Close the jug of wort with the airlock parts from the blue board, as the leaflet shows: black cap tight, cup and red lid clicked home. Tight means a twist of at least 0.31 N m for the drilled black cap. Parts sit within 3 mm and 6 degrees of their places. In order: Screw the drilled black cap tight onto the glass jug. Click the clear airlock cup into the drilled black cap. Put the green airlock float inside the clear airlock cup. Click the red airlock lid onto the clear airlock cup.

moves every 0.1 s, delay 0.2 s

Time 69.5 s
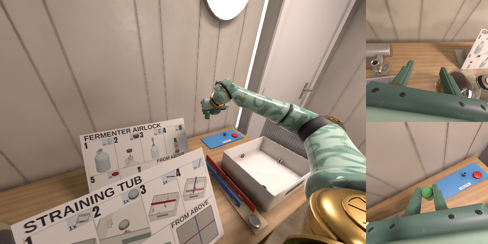C528 R529565399486569571598500519025e597548324 L343549259490564576599500514060e382539158 E462528

R452470463499483500500
R452472462499483501500
R453475460500482501500
R453476458500482500500
R454478456500482500500
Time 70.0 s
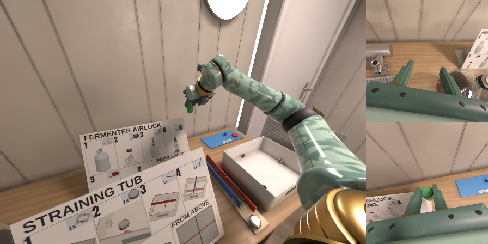C528 R504548380466570563588500548025e586542331 L344548259490564576599500514060e382539158 E462528

R454481454500481500500
R455483453500481501500
R456485453499481501500
R457486452499481500500
R456486451500480500500
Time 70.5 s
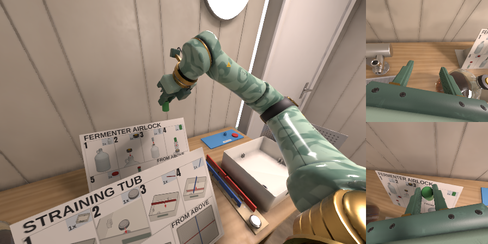C528 R479537357447569549567499574025e571537337 L344548259490564576599500514060e382539158 E462528

R455487451500480501500
R455489450500480501500
R456490451500480501500
R456490451500479501500
R455490451499478501500
